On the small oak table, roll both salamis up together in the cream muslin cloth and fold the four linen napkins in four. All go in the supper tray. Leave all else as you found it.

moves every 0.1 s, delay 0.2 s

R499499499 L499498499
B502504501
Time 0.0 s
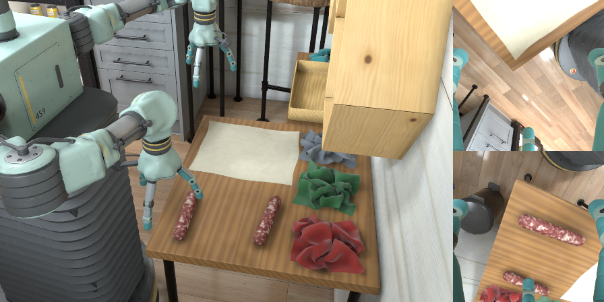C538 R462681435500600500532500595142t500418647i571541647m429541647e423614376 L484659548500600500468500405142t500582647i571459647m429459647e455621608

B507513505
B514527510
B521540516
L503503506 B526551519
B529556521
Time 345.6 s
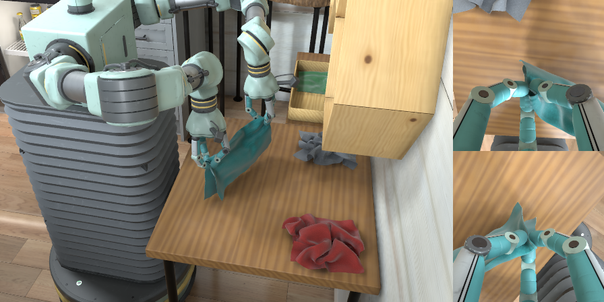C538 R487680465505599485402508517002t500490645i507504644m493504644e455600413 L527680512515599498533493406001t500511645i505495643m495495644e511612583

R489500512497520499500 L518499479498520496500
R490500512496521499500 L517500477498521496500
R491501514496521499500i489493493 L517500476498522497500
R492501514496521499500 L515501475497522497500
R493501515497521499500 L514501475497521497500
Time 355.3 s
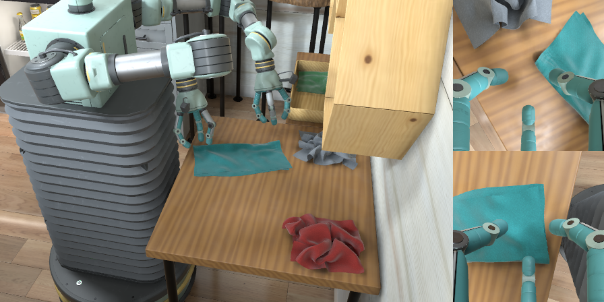C538 R479697512519591463419536547057t500464647i531518647m469518647e488612474 L535697541519591463493464407056t500536647i531482646m469482647e501635628

R518497477505480504500 L481497500505480504500m498499500
R518497479505480504500t500498500i502501500m498501500 L481498499505481505500t500502500i502499500m498499500
R518497481504481505500 L482498498505481505500
R518498483504481505500t500498500i502501500m498501500 L482498497505482505500t500502500i502499500m498499500
R517498486504482505500 L483498496504482505500
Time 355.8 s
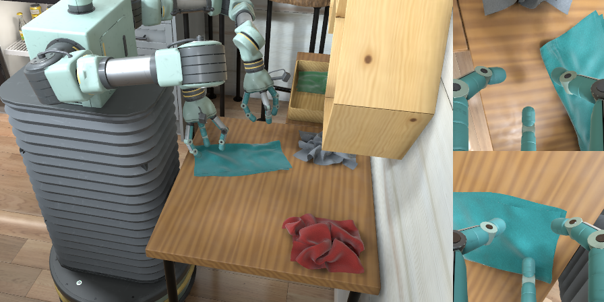C538 R486697503523594475408530527061t500461647i533519647m467519647e484608456 L529696543523594475518470406061t500539647i533481646m467481647e503633625

R517499487504483504500t500498500i502501500m498501500e488496472 L483499496504483505500t500502500i502499500m498499500
R516500489503484504500e490497477 L483500495503483505500
R516501490503484505500t500498500i502501500m498501500 L484501494503484505500t500502500i502499500m498499500
R516501492503484505500 L484501493503484505500
R516502492503484506500i502501500m498501500 L485502492503484506500t500502500i502499500m498499500
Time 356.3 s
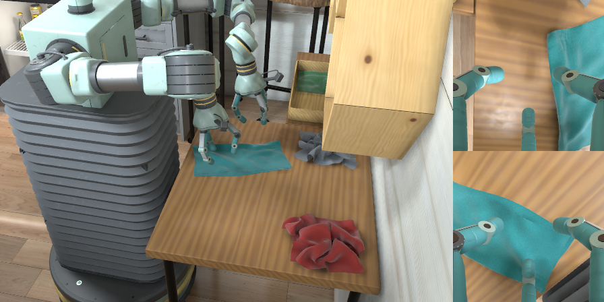C538 R494696497521597487402522501066t500459647i535520647m465521647e479606443 L522696542521597487545479413066t500541647i536480646m465480647e506632619

R515503493502484505500t500499500 L485503491502484506500t500501500i501499500
R515504494502484506500t500499500 L486504491502484506500t500501500i501499500
R514505496501484505500 L486505490502485506500t500501500
R514505497501485506500t500498500i501501500m499501500 L487505490502485506500i501499500m499499500
R513506498501485506500 L487506489501485506500t500501500
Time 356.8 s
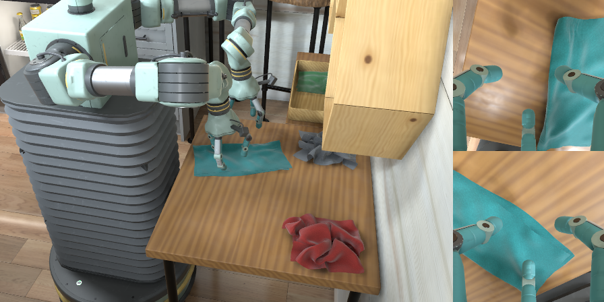C538 R500698494515599495403514479070t500457647i537521647m463522647e476607437 L516698539515599495565486426070t500543646i537479646m463479647e508634612

R513506499501485506500i502501500m498501500 L487506488501485506500t500501500i502499500m498499500
R512507499501485506500 L488507487500485506500t500501500
R512507500501485506500t500499500 L489507487500485506500t500502500
R511507501500485506500 L490508487500485506500t500501500
R510507502500486505500 L491508487500486506500
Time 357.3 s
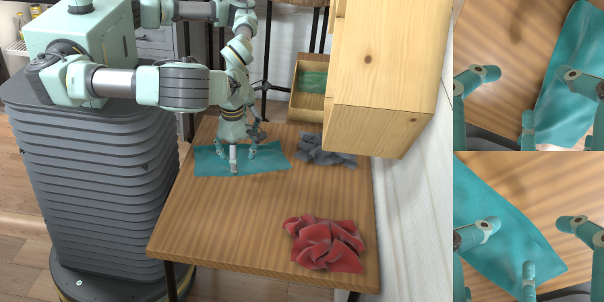C538 R506701493507600499409506459074t500455647i539522647m461523647e477609437 L510701535507600499581494441073t500544646i539478646m461478647e510637605

R507505501500490503500 L493505490500490504500
hold
R500500500
hold
R498499500500500500500
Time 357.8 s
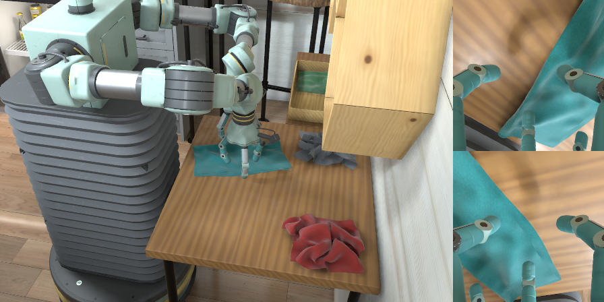C538 R510704493501600500417501444075t500455647i539522647m461523647e478612439 L507704530500600500590500456074t500545646i539477646m461477647e510642600

hold
R499499500
hold
L500499502
hold
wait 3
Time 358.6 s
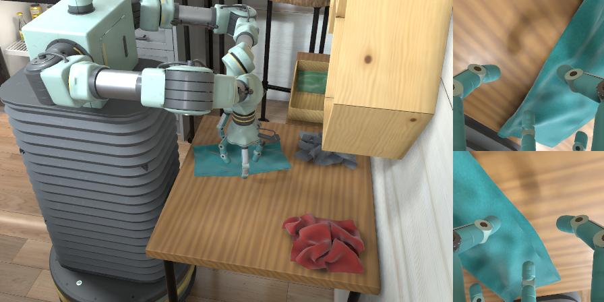C538 R510704493501600500417500444075t500455647i539522647m461523647e478612439 L507704530500600500590500456074t500545646i539477646m461477647e510642600

R499502500 L498502499
R498506500 L497506498
R498509500500499500500 L496509497500499500500
R498510500 L496510497
R499510500499499501500 L496510497
R499510500 L497510497500499500500
